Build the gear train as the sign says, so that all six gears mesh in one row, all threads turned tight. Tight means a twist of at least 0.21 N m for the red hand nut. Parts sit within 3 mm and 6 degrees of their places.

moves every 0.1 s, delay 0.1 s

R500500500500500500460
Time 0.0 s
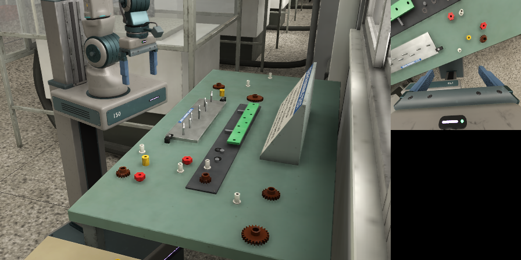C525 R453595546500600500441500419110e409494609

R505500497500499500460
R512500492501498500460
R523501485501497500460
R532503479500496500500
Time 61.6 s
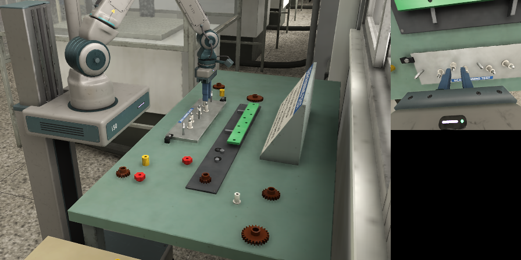C525 R507637616500600500469500405032e458509603

R507498441
R508500440
R507500440
R507500440
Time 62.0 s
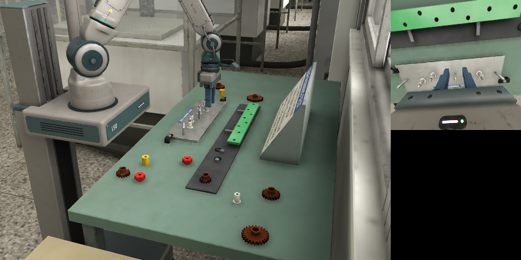C525 R510636593500600500468500405032e460505591

R507500440
R507500441
R507500441500500500500e509502472
R508500441
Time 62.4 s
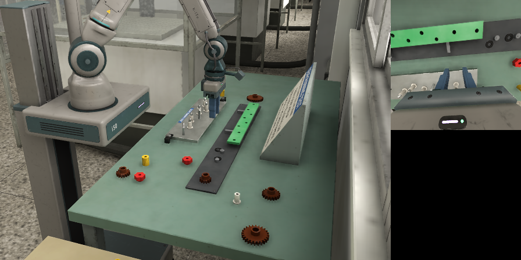C525 R512636568500600500468500405032e463504578

R508500441
R507500441
R507500440
R507500441
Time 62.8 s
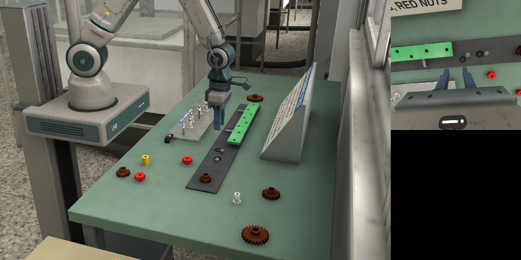C525 R515636544500600500469500405032e467506566

R508500441
R508500441
R507500441
R507500441
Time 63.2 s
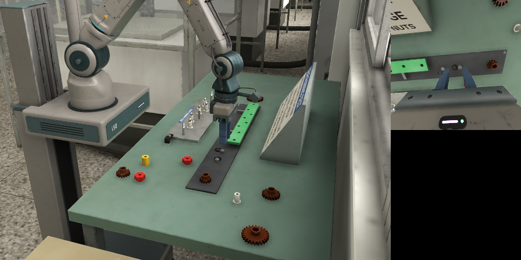C525 R519636520500600500468500405032e470510553

R507500441
R507500440
R507500440
R508501441e508522470
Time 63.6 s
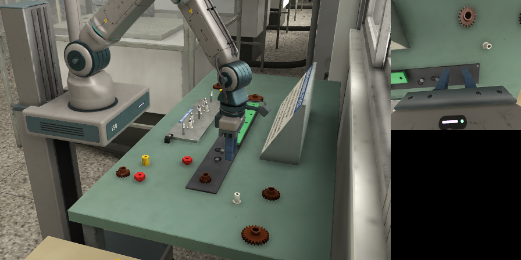C525 R521636496500600500469500405032e473516539

R507506445e509526471
R507511450
R504518463
R503521476
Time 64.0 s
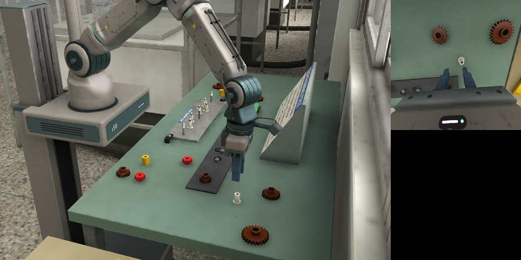C525 R524639474500600500468500405032e476526527

R501519490
R501512497
R500505500
hold
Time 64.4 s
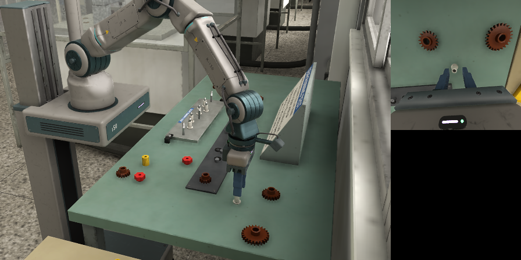C525 R525645470500600500469500405032e478533522

hold
R500500500
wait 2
R498501503
R497504505
R498510504
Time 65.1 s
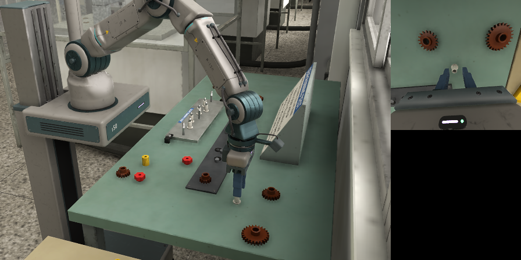C525 R524646470500600500468500405032e478533522

R499516502
R500517500
R500512500
R500506500
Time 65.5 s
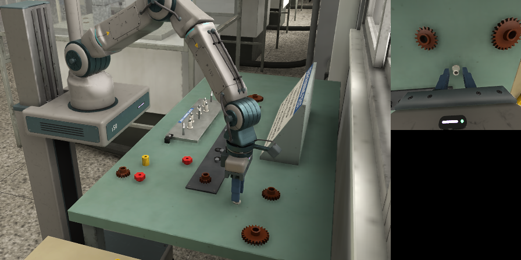C525 R524651471500600500468500405032e479535521

hold
hold
R500499500500500500468
hold
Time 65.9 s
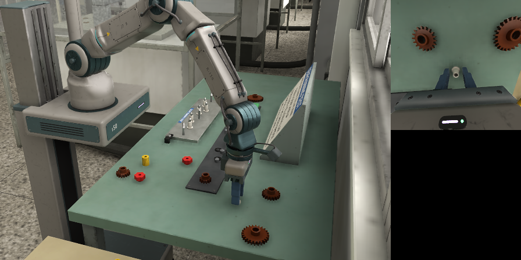C525 R524653471500600500468500405032e480536521

hold
hold
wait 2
R499491500
R499481502
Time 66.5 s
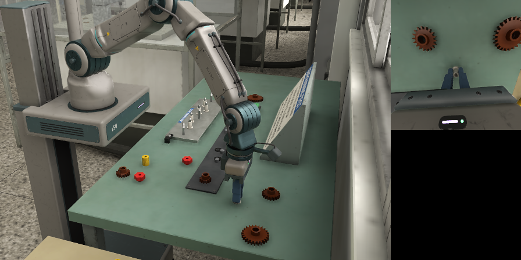C525 R524652471500600500468500405013e480536521

R498470510
R497466519
R494466532
R492470543
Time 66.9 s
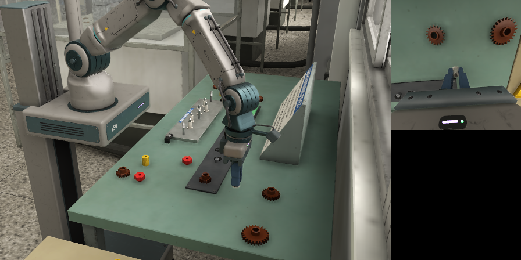C525 R523641476500600499468499405013e477528525

R491478551
R490485553
R489493555
R489497555
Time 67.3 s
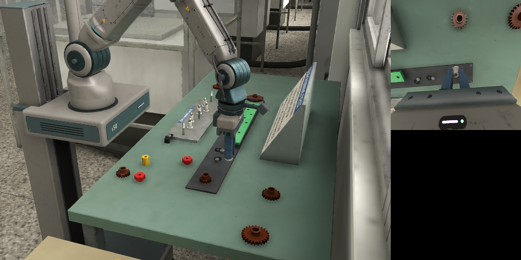C525 R519632497500600499468499405013e471515538

R490499556
R490500556
R489500556
R489500555
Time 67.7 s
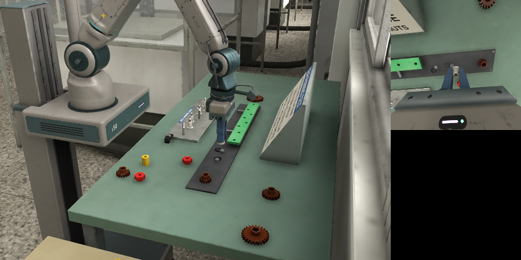C525 R515632519500600499468499405013e467508550

R490499555e491489530
R490500555e491491530
R489500556e490492529
R489500555
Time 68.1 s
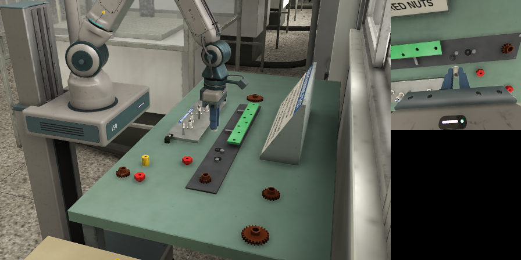C525 R511632542500600500468500405013e463503562

R489499555
R490500555
R489500556
R489500556
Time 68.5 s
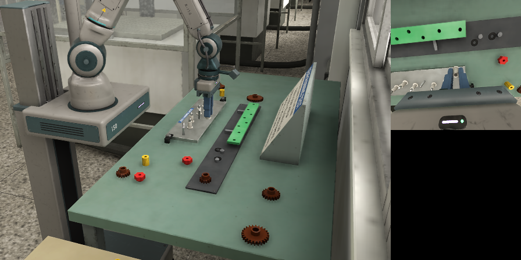C525 R506632565500600500468500405013e458501573

R490499555
R490500554
R490501553
R491503548
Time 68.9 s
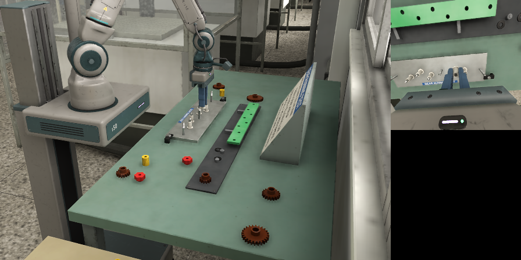C525 R502632587500600500468500405013e454500583

R493510535
R496516521
R499516509
R500511503
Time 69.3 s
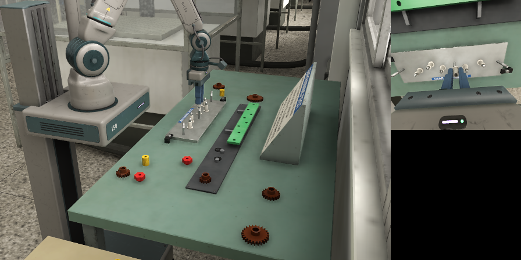C525 R499637600500600500468500405013e454502592

R500506500
hold
hold
hold
hold
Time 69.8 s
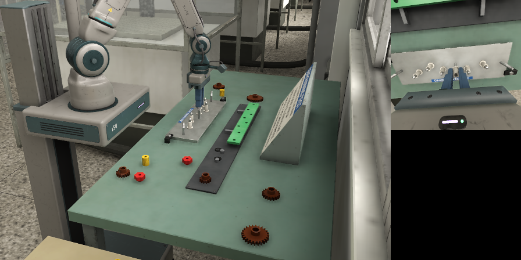C525 R499639600500600500468500405013e457504593

R500503500
R500507501
R500510501
R500512500
R500513500
